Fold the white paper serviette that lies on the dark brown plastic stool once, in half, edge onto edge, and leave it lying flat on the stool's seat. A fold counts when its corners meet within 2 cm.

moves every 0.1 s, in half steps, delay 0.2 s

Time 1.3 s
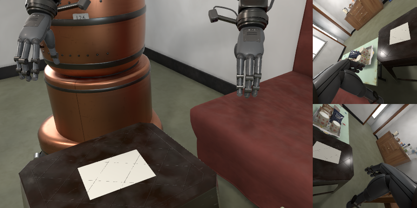C528 R433555399499600499478499402081t513490603i518589604m503590605r489590602e378461430 L541565392500600501522499598081t513510603i518411604m503411605r489410602e547448445

hold
Lm500501500
Li498500500m500516499r500509501
Li496500500m500537488r500536496
Li496500500m501546468r502553473
Li497500500m502534464r502543457
Lm501515474r502519463
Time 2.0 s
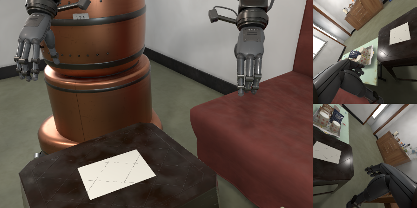C528 R433555399499600499478499402081t513490603i518589604m503590605r489590602e378461430 L541565392500600501522499598072t513510603i515411604m503440598r489436601e547448445

hold
Lm500501494r500501494
Lt500499500i500501500m500500496r500499496
L493500496500504500500t500488501i500511501
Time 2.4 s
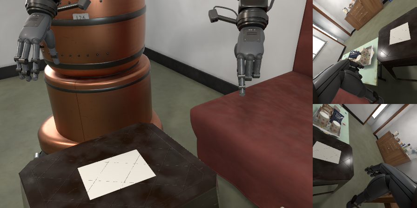C528 R433555399499600499478499402081t513490603i518589604m503590605r489590602e378461430 L541565392500600501522499598061t513511603i513411604m505464566r491467559e547448445

L481502495501508498500t500485501i500516501
L468508489501514498500t500486501i500514501
L456512484501518498500t500488500i500513500
L447518480503522497500t500487500i500512500
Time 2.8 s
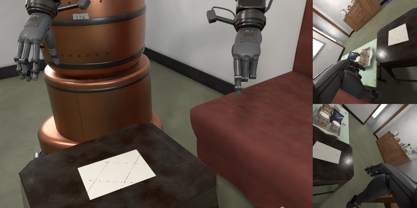C528 R433555399499600499478499402081t513490603i518589604m503590605r489590602e378461430 L538566392501600501526499597042t513498605i513425605m505463563r491466556e546448444

L438522478503526497500t500494500i500504500r500500499
L429526476504530498500t501483497i501515497m500500498r500500498
L426530473504532498500t500498500i500503500m501500500r500501500
L424536473503532497500t500501500i500501500
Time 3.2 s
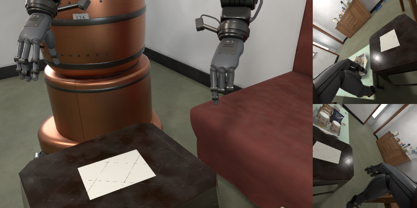C528 R433555399499600499478499402081t513490603i518589604m503590605r489590602e378461430 L526570387503600503542496591024t513486605i513436605m505463562r491466555e543452439

L419538472503534497500t499503501i499496501m500500501r500500501
L421540474504534498500
L422540472504534498500
L426540473504532495500
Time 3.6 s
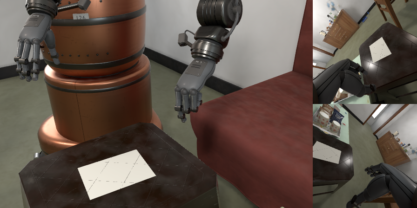C528 R433555399499600499478499402081t513490603i518589604m503590605r489590602e378461430 L510578381505600504563493577019t513483604i513439605m505464562r491466556e535460430

L429538476503530497500
L435534478503526497500
L444532480503524497500
L454526483501520498500
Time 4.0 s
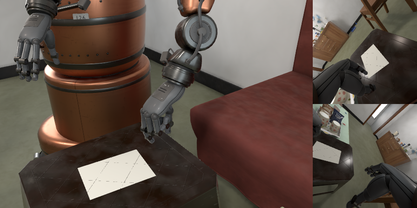C528 R433555399499600499478499402081t513490603i518589604m503590605r489590602e378461430 L494587376509599506579490560019t512483605i513439605m505464562r491466556e516467418

L465520489501514498500
L479512493501508498500
L490506497500504500500
hold
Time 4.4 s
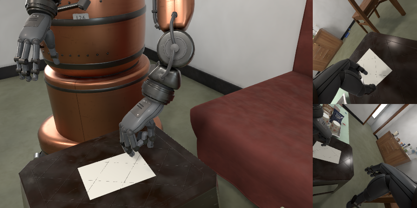C528 R433555399499600499478499402081t513490603i518589604m503590605r489590602e378461430 L485592372511599506586488549019t512483605i513439605m505464562r491466556e503474414

hold
hold
L502500501
L503504505
L502508507
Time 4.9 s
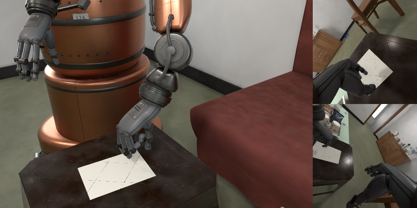C528 R433555399499600499478499402081t513490603i518589604m503590605r489590602e378461430 L485593372511599506587488548019t512483605i513439605m505464562r491466556e501476414

L502510507
L502508507
L502508507
L502508507498502499500
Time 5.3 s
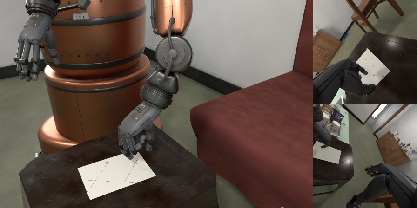C528 R433555399499600499478499402081t513490603i518589604m503590605r489590602e378461430 L485594373511599506587488548019t512483605i513439605m505464562r491466556e502477414

L502510504
L500510503500500500500
L500510500
L500510500
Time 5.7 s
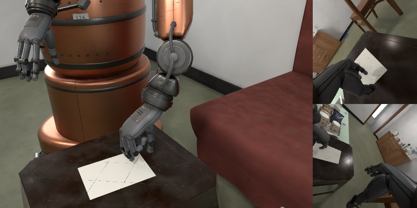C528 R433555399499600499478499402081t513490603i518589604m503590605r489590602e378461430 L486597374511599505587488547019t512483605i513439605m505464562r491466556e502479415

L500510500
L500512500
L500512500
L500510500
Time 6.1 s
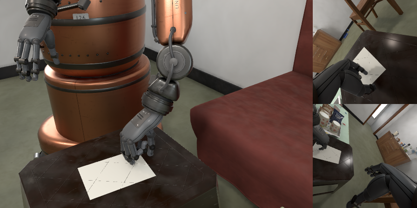C528 R433555399499600499478499402081t513490603i518589604m503590605r489590602e378461430 L486599374511599505587488548019t512483605i513439605m505464562r491466556e502481415

L502498501
Li500498501
hold
hold
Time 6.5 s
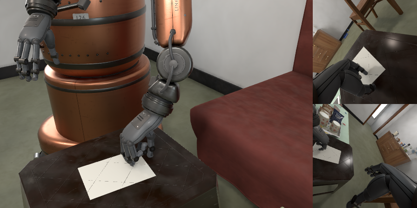C528 R433555399499600499478499402081t513490603i518589604m503590605r489590602e378461430 L486599374511599505587488548019t512483605i513439605m505464562r491466556e501482415

hold
hold
L511502512
L524502525
L543502543
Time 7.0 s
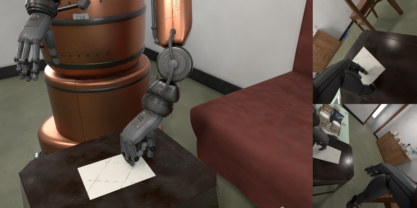C528 R433555399499600499478499402081t513490603i518589604m503590605r489590602e378461430 L486599374511599505587488548019t512483605i513439606m505464562r491466556e501482415

L554504557i499500499
L562504564499500502500
L562504564499500504500
L555504556495500512500
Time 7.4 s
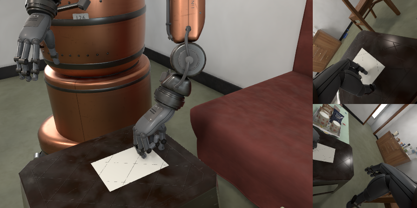C528 R433555399499600499478499402081t513490603i518589604m503590605r489590602e378461430 L493599382511599505587488548019t512482605i512438605m505464562r491466556e510480418

L547506547492500516500e564516545
L536508535488500524500i501501501
L528510526486500530500
L522510521485500531500i501502500
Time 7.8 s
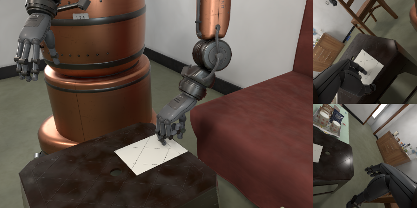C528 R433555399499600499478499402081t513490603i518589604m503590605r489590602e378461430 L504600394503600501588497548019t512483605i512438605m505464562r491466556e525480425

L517512517485500531500
L514512511483502533500i500504500
L511512509483502533500
L506512508485500531500
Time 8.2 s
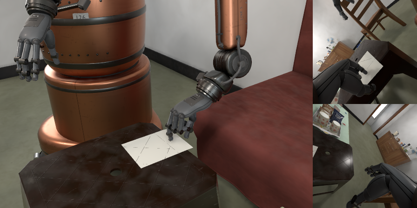C528 R433555399499600499478499402081t513490603i518589604m503590605r489590602e378461430 L508602398480597490585522547020t512482605i513437605m505464562r491466556e531491435

L503510505487500528500i501505499
L502506504492500519500
L499504504i501505499
L499502502499500502500
